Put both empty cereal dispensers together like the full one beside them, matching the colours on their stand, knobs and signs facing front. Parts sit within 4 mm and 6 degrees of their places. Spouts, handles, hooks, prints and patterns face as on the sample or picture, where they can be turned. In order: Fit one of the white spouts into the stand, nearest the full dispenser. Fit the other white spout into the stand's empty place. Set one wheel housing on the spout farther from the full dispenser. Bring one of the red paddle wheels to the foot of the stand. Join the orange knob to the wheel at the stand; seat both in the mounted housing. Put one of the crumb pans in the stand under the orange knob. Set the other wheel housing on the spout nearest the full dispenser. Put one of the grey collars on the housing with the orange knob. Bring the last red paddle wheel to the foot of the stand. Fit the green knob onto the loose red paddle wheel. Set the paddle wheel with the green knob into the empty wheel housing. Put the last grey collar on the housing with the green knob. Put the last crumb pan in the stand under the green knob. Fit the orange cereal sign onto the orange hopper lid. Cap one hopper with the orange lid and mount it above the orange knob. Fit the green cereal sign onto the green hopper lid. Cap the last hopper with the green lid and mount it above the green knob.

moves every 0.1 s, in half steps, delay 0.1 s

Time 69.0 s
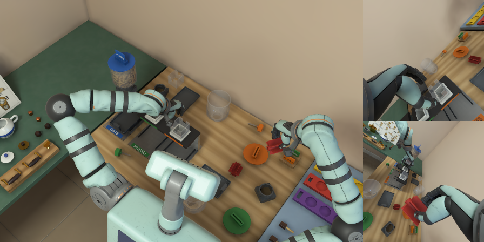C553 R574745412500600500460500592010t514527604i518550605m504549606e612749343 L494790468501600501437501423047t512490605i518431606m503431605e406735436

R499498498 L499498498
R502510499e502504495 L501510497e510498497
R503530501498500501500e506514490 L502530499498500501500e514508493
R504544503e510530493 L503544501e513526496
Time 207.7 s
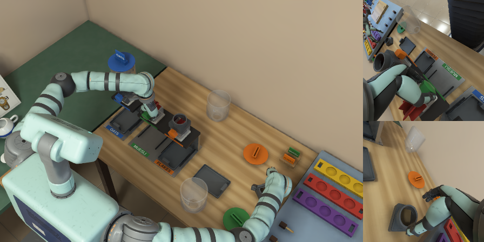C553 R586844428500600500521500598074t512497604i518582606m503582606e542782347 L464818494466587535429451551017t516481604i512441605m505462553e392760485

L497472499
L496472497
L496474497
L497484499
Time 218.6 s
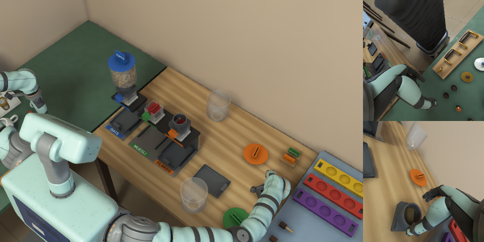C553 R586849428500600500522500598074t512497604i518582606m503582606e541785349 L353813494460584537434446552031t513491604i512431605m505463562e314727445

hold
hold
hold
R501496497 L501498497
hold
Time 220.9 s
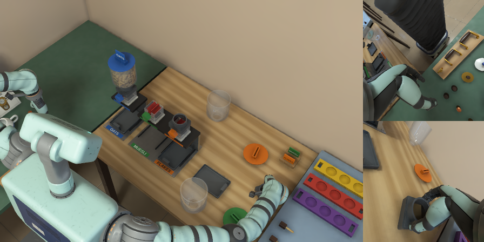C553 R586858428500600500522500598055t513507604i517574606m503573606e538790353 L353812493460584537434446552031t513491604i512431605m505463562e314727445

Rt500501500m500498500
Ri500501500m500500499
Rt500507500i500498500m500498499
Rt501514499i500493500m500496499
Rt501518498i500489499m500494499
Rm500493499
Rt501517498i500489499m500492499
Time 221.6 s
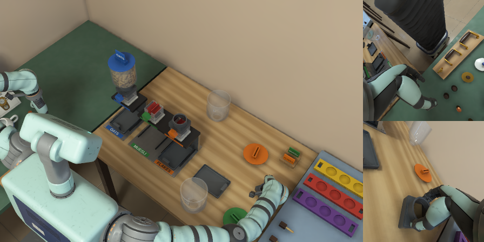C553 R586858428500600500522500598051t513509604i518572605m503573605e538790353 L354812494460584537434446552031t513491604i512431605m505463562e314727445

hold
hold
R497466499500498500500t500517498e512478492
R496434500500496500500e521460479
R486410507500492500500
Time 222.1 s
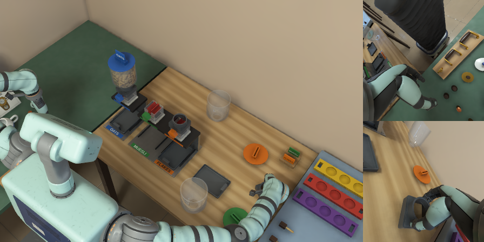C553 R585852428500600500520500598051t513509604i518572605m503572605e541785350 L354812494460584537434446552031t513491604i512431605m505463562e314727445

R474396515500490500500
R459394525501488502500
R445396534501486502500
R434402542500488500500
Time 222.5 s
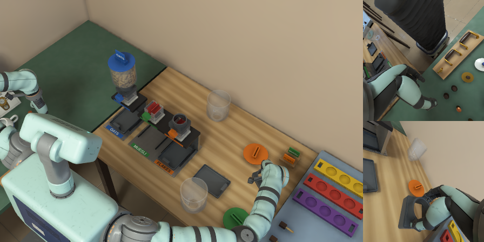C553 R577829434500600500511500599051t513509604i518572605m503572605e544774346 L353812493460584537434445552031t513491604i512431605m505463562e314727445

R426412545500488500500
R418422551501486502500
R413430554501486502500
R409436556501488502500e499474547
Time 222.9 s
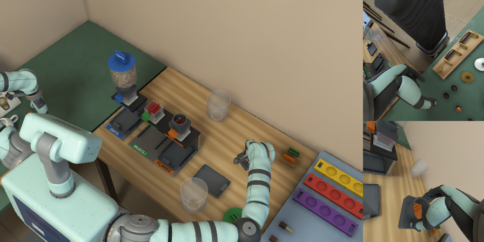C553 R559812445501600500502500600051t513509604i518572605m503572605e545767351 L353812494460584537434445552031t513491604i512431605m505463562e314727445

R408444558501488502500e495474554
R405450560500486500500
R402454559500486500500
R402460559501488502500
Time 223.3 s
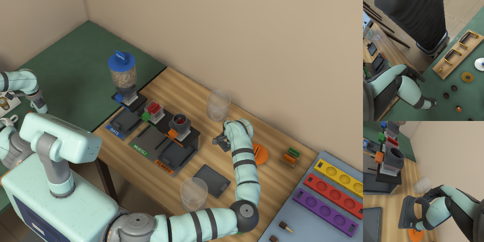C553 R538802459500600500492500600051t513509604i518572605m503572605e544762363 L353812494460584537434445552031t513491604i512431605m505463562e314727445

R403466561501488502500
R401470562500488500500
R399474561502488499500
R399478561503488501500
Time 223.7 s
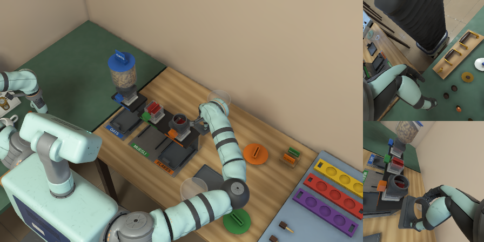C553 R516795474501600500483501598051t513509604i518572605m503572605e537760380 L353812494460584537434446552031t513491604i512431605m505463562e314727445

R401484562501488502500
R399490563500486500500
R399496561502486499500
R400504560503488501500
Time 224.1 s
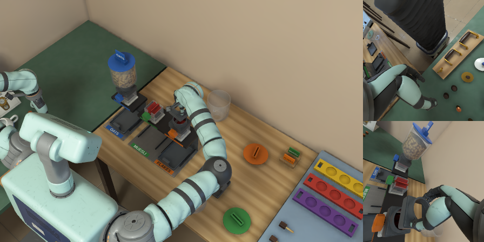C553 R493794488500600499473501596051t513509604i518572605m503572605e523759397 L353813494460584537434446552031t513491604i512431605m505463562e314727445

R404514558503488501500
R416524552502490499500
R432532542502492499500
R455538527503494501500
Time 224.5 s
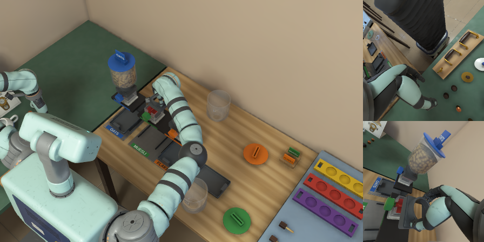C553 R474799501501600499465501594051t513509604i518572605m503572605e506761410 L353813494460584537434446552031t513491604i512431605m505463562e314727445

R477540511503496501500
R492524502
hold
hold
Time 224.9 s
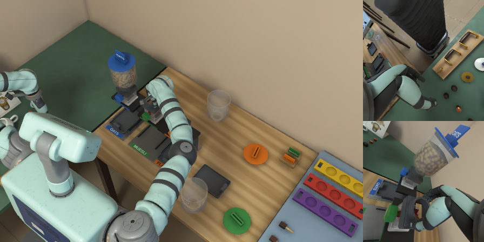C553 R470805503500600500463500593051t513509604i518572605m503572605e502764412 L353812494460584537434446552031t513491604i512431605m505463562e314727445

hold
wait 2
R503496496
R505496496t502517498i498490500m501493500
hold
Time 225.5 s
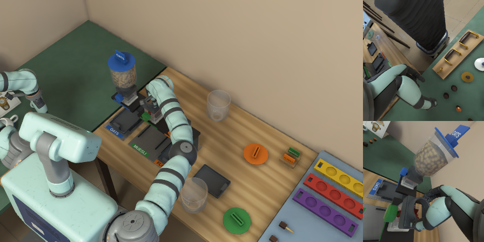C553 R471805503500600500463500593051t513509604i518572605m503572605e502764411 L353813494460584537434446552031t513491604i512431605m505463562e314727445

hold
hold
R501498497
R501502497500502500500
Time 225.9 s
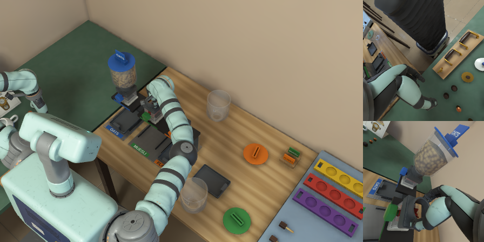C553 R471805503500600500463500593051t514509604i517572606m503572606e502764411 L353813494460584537434446552031t513491604i512431605m505463562e314727445

R500504496
R500506496t500517498
R500506496
R500506496
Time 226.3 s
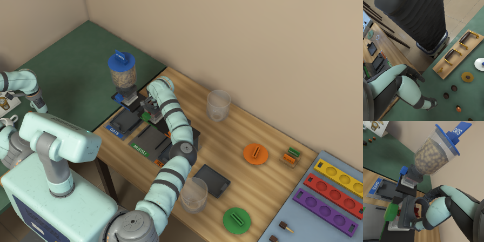C553 R471807503500600500464500593051t514509604i517572606m503572606e502765411 L353813494460584537434446552031t513491604i512431605m505463562e314727445

R500508496
R501508497
R501504497
hold
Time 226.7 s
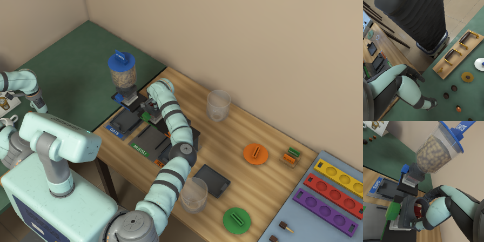C553 R471810503500600500464500593051t513509604i517572606m503572606e501766411 L353813494460584537434446552031t513491604i512431605m505463562e314727445

Rt499517498i500489499
hold
Rt499513499i500492500m501495500
Rt500504500i500498500m500498500
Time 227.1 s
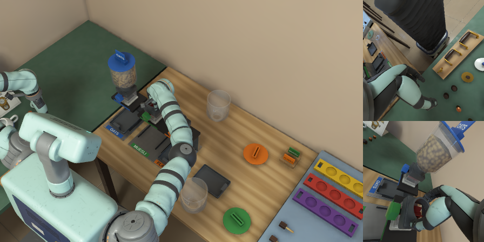C553 R471810503500600500464500593052t513508604i517572605m504572606e501766411 L353813494460584537434446552031t513491604i512431605m505463562e314727445

Rt501500500i499501500m500501500
Rt501499500i499501500m500501500
Rt501498500i499502500m500502500
Rt500498500i500502500m500503500
Rt500494500i500505500m500505500
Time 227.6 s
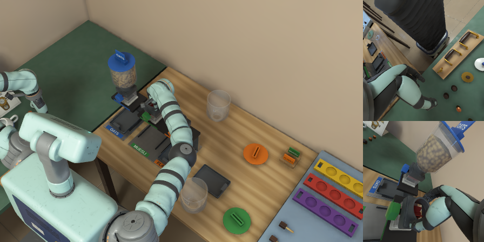C553 R471810503500600500464500593056t513506605i517575605m504574606e501766411 L353813494460584537434446552031t513491604i512431605m505463562e314727445

Ri501505500m500506500
Rt500496500i501503500
Ri501499500
R500494496
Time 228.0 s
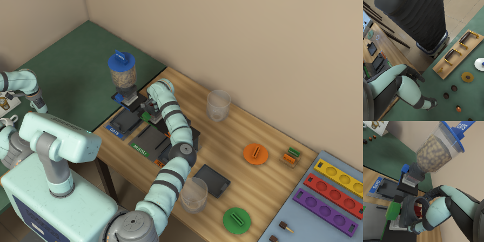C553 R471810503500600500464500593066t513501605i517579606m504580605e501766411 L353812494460584537434446552031t513491604i512431605m505463562e314727445

R500478496
R504460494t500503500i500498500m500498500
R522452482500494500500t500508500i500493500m500492500
R546450466500490500500t500512500i500489500m500489500e548478479
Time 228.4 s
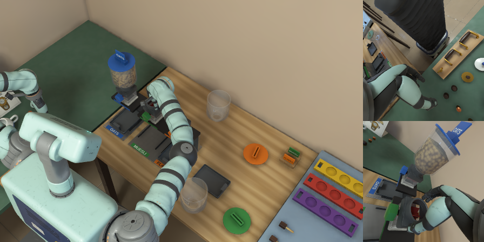C553 R473803502500600500463500593061t513503605i518575606m504578606e504763410 L353813494460584537434446552031t513491604i512431605m505463562e314727445

R568454449500486500500t499512500i500489500m500488500
R583462437500484500500t499511500i500489500m500488500
R589476427500484500500t500508500i500495500m500492500
R589490423498484501500t500503500i500495500m500494500
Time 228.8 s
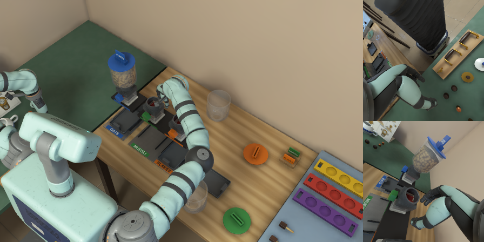C553 R487796491501600501454499589036t512515605i518563606m504565606e521762399 L353812494460584537434446552031t513491604i512431605m505463562e314727445

R588504421498484501500t500499500i500499500m500499500
R585516420498484501500t500503499i500495499m500498499
R584526416498484501500t500502500i500499500m500498500
R582534417498484501500t500504499i500497499m500498499
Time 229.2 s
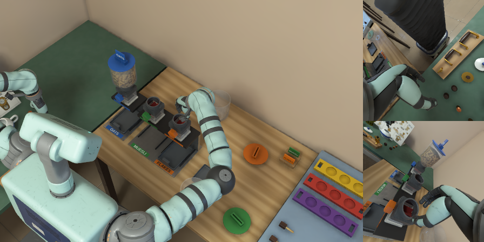C553 R507798474500600501444500583030t513518604i518559605m504561605e534767382 L353812494460584537434446552031t513491604i512431605m505463562e314727445

R577542420498484501500t501509498i500494499m500496499
R574550419498486501500t500499500i500501500m500499500
R570556421498486501500t500498501m500501501
R566562425500486500500
